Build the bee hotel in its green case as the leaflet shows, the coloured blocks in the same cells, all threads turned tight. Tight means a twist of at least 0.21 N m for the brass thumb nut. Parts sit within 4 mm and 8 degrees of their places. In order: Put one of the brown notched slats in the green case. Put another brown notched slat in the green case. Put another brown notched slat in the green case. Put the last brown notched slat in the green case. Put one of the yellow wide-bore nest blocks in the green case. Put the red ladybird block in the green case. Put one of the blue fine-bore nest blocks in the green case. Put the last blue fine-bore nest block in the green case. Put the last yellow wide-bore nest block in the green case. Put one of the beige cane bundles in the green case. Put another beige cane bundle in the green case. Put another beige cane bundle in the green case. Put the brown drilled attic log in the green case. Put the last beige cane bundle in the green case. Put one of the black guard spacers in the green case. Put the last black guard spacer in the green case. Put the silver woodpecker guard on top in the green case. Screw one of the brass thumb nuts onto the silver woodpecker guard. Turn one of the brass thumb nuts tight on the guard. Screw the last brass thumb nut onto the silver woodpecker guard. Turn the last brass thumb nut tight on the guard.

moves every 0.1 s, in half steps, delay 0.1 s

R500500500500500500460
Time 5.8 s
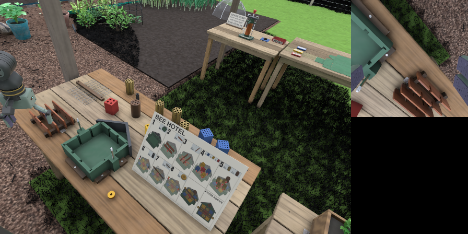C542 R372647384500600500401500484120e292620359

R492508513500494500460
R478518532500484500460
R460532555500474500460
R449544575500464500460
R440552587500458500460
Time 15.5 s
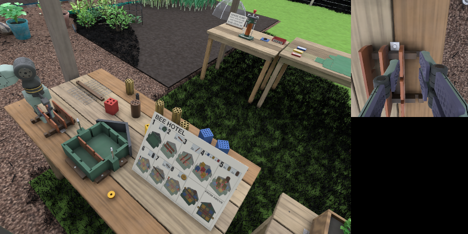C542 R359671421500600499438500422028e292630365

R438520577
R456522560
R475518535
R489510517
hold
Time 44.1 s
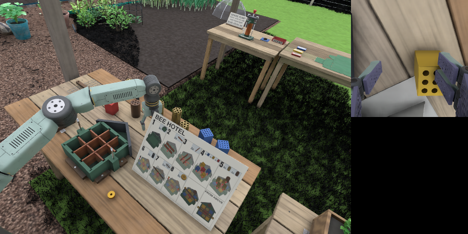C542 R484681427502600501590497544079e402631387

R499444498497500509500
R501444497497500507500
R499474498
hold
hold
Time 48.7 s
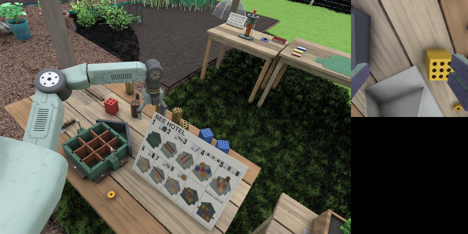C542 R483664427498600499590502544108e399609396

R408500528500490500500 B502482476
R412500524499490502500 B502483477
R410500526499490502500 B501483476
R414500526499492502500 B501484477
R417500524500492500500 B501484478
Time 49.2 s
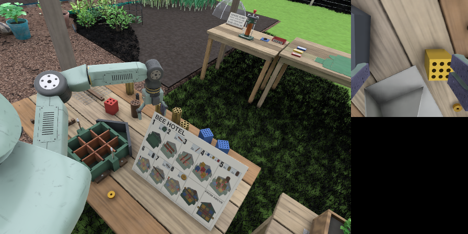C542 R483664427498600499590502544108e402608390

R421500523500492500500 B502485479
R425500522499492502500 B502485480
R428500522499492502500 B501486481
R431500520500492500500 B501487482
R434500520500494500500 B501488483
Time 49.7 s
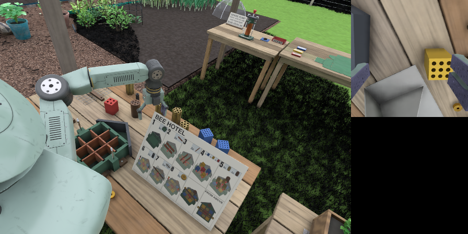C542 R483664427498600499590502544108e404608385

R439500519500494500500 B501488484
R443500517500494500500 B501489485
R448500514500494500500 B501490486
R455500513499496502500 B501492488
R460502514499496502500 B501492490
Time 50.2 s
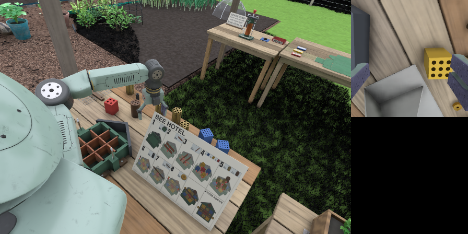C542 R483664427499600499590502544108e407609381

R465500512500496500500 B501493491
R469500510500496500500 B500494492
R475500506 B500495493
R482500505 B500497495
R489500504 B501498497
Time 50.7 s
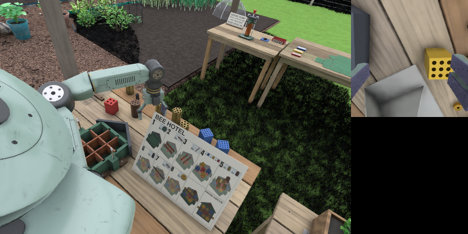C542 R483664427498600499590502544108e409609378

R492500503500498500500
hold
hold
hold
E509500
E531502
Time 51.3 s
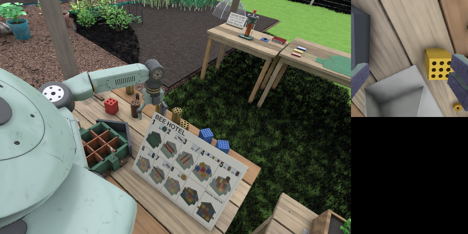C542 R483664427498600499590502545108e409609378

E564504
E598505
E626507
E643508
E648508
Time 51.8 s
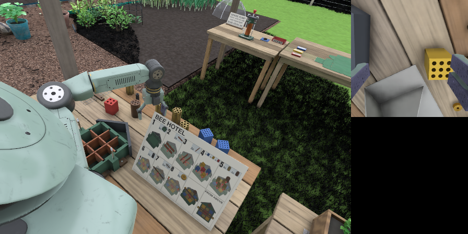C542 R483664427498600499590502544108e409609378

E640507
E618506
E585505
hold
hold
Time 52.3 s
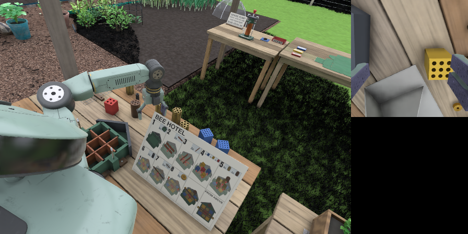C542 R483664427498600499590502544108e409609378

hold
hold
hold
hold
hold
R521500523502500498470e517526523
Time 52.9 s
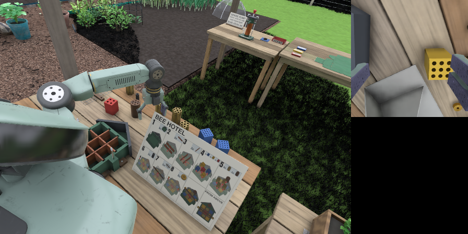C542 R483664427498600499590502544108e409609378

R543502544502498498500e540538540
R559506543502498498500
R563506522502496500500
R561508488
R556518465500498500500
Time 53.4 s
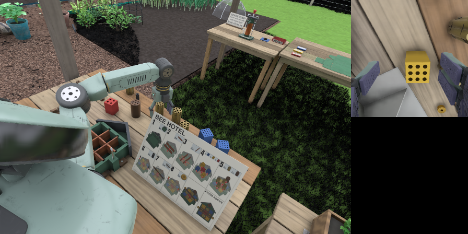C542 R497665433499600500588501547078e421614385

R544542455500498498500
R528562460
R511566475
R504556492
R500538500
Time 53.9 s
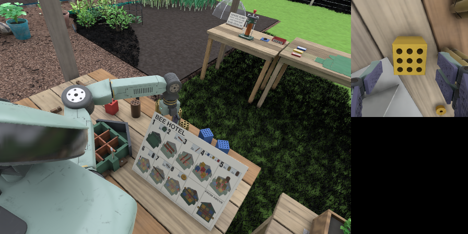C542 R503677425500600500588500547078e421617387

R500526500
R500516500
R500512500
hold
hold
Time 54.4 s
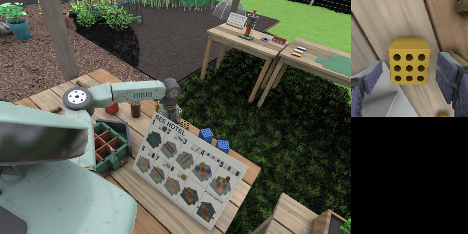C542 R503683425500600500588500547078e421621388

hold
R500500500500500500471
hold
hold
hold
hold
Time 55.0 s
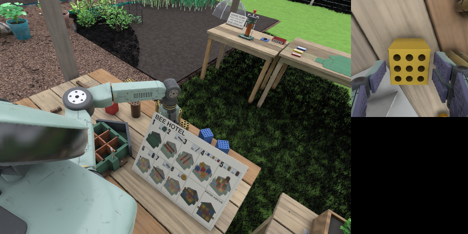C542 R503683425500600500588500547059e421621388

hold
hold
hold
R498482500
R498450500
R494412502500502502500
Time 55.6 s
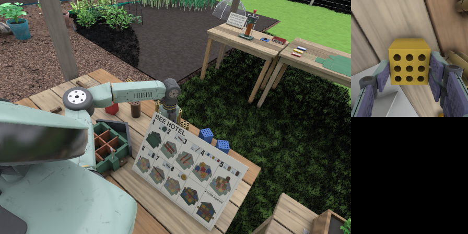C542 R503682425500600500588500547054e421620388

R488382505500504502500
R470370508500512500500
R447374513500522500500e483462475
R415400519500534500500
R385446521500544500500
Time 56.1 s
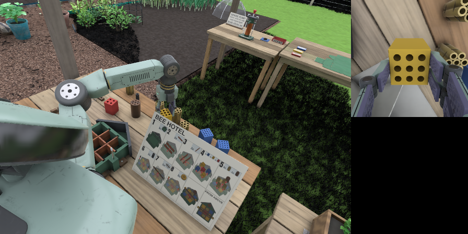C542 R497654427500600500592500540054e420609383

R367490516500552502500
R360514508500554502500
R364524498500554502500
R361528490498556500500
R363530480498556500500e410528433
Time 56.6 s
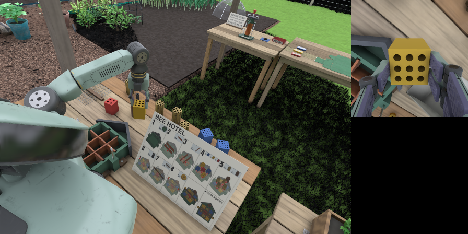C542 R461650430500600501600500491054e394616370

R368530469500554500500e417518423
R369530459500554502500e421516412
R379530455500550502500e431510408
R400528460498542502500e447508421
R428528466498532500500
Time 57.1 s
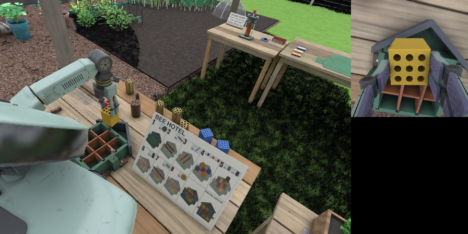C542 R431657422500600501587500451054e377619352

R461520480498518500500
R483510491
R496502498500502502500
hold
hold
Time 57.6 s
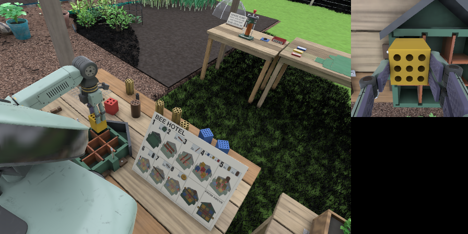C542 R420662417500600500579500438054e372622344

hold
R500506500498500498500
R500514498
R500522498
R500526500
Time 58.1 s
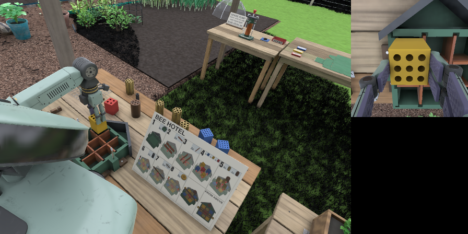C542 R420664417500600499578499438054e371624344

R500532500
R500536502
R500538500
R500538500
R498538500
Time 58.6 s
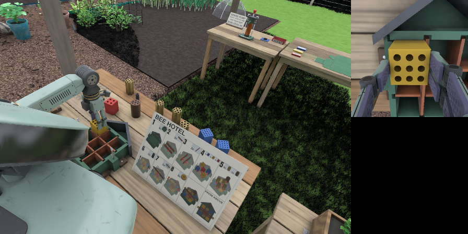C542 R420673417500600499578499438054e370627344

R500536500
R500530500
R502520500
R500508500
hold
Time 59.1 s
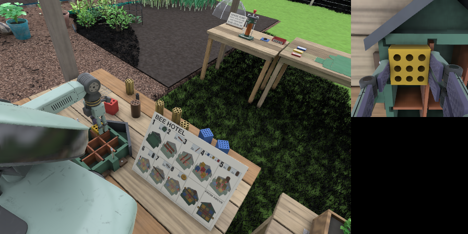C542 R420680417500600499578499438054e369631344

hold
R500500500500500500524
hold
hold
hold
hold
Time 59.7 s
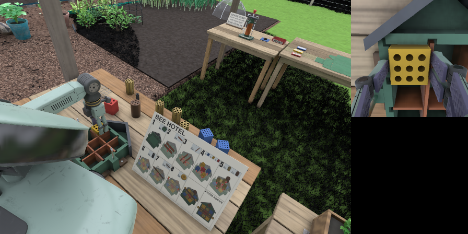C542 R420680417500600499578500438065e369631344

hold
hold
hold
R500486500
R502460500
R501448526500496500500
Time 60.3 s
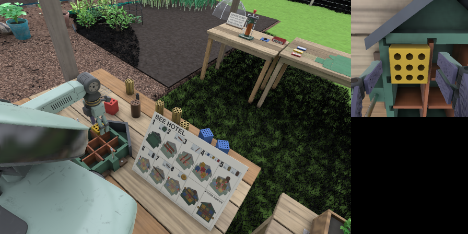C542 R420678417500600499578500438078e369631344

R502460572500490500500
R502480610500484500500
R501492628500482500500
R501496630502482500500
R502500632502482502500
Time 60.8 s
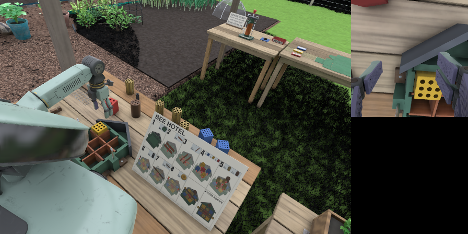C542 R420671440501600498585499447078e379626358

R501504624502482502500
R501506616502484502500
R501510592504486502500
R500516566504490502500
R498516540
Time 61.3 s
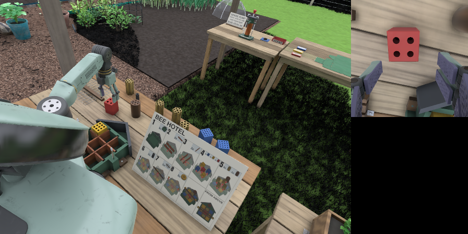C542 R421672468501600499591499460078e401627380

R497510518502498502500
hold
hold
R500522500502504502500
R500542498502506502500
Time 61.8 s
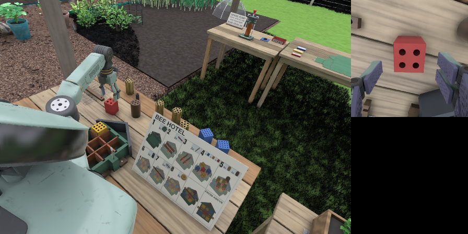C542 R421675471500600500592500460078e406629383

R500550498
R498538500
R500522500
R500508500
hold
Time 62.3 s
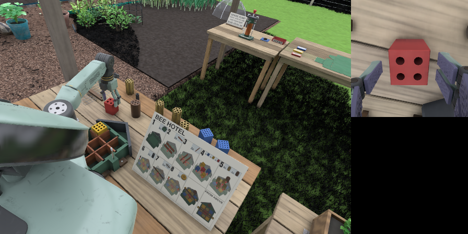C542 R421683471499600500591501459078e403633383

hold
R500500500500500500471
hold
hold
hold
hold
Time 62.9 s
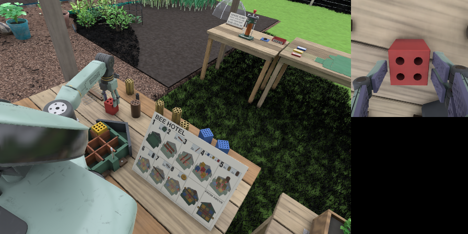C542 R421683471499600500591501459056e403633383

hold
hold
hold
R500484500
R500454498500500498500
R501418484498502498500
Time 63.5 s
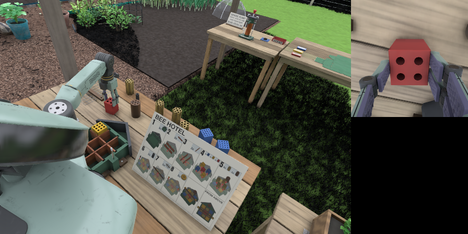C542 R421681471500600500591501459054e403632383

R502392462498504500500
R502394432500506500500
R501408404500508500500
R501428380498510498500
R502450368498512498500
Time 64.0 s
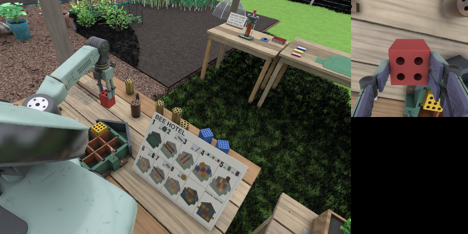C542 R421655452500600501588501453054e392618369

R504468360498514500500
R504480358496514500500e429498406
R504490356496514498500
R504502354496512498500
R504516362498512498500
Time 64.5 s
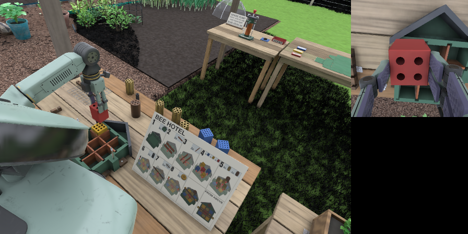C542 R422650415499600501582501443054e373617344

R503534378498512498500e462498398
R503548408496508498500e473496415
R501552444496504498500
R503540476498502498500
R500522492
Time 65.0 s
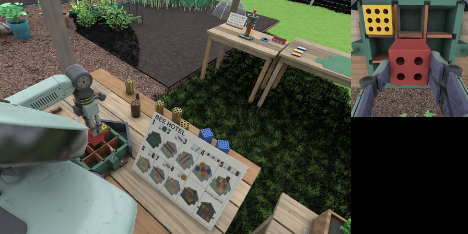C542 R423661395500600500578500438054e366619327

hold
hold
hold
R500508500
R500516500502500502500
R500522500
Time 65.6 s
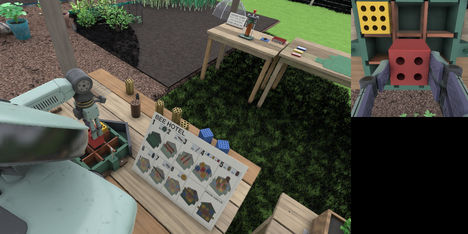C542 R423663395500600500578500438054e366619327

R500524502
R500530500
R500536500
R500538500
R500538500
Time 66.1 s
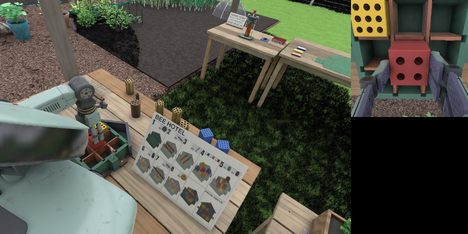C542 R423671395499600501578501438054e365624327

R500538500
R500536500
R500528500
R500518500
R500508500
